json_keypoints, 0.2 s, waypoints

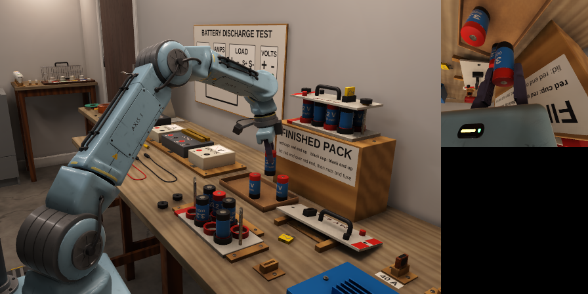R 665 168 120, 15 -15 -98, 71 70 0, 31. Camera -21 -648 467, 51 81 -29, 85 -53 0
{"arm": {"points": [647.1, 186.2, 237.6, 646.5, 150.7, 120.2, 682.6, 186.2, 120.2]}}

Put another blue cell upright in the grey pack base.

{"arm": {"points": [625.8, 185.2, 269.6, 628.4, 152.8, 152.2, 657.7, 181.7, 152.1]}}
